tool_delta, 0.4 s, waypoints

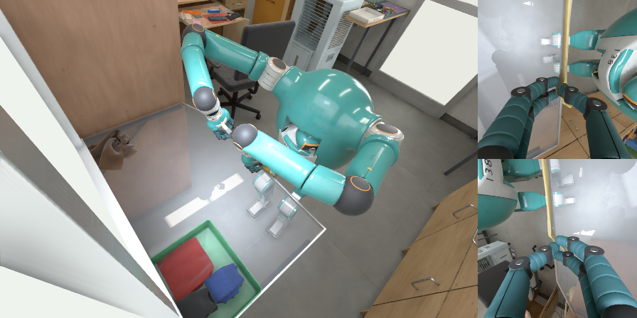R 32 653 647, 35 89 30, -69 46 -55, 0, tips 0 -5 145, 12 5 147, -12 -3 144. L 154 660 505, 35 89 29, 70 -45 56, 0, tips 0 9 146, 12 -5 147, -12 -4 147. Base. Camera 1574, 9 78 62, 99 -12 0

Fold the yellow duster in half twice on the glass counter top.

R501551494499499500500t500523486i500481490m500488493 L500450492501500500500t500474485i500519490m500520489 B500500500
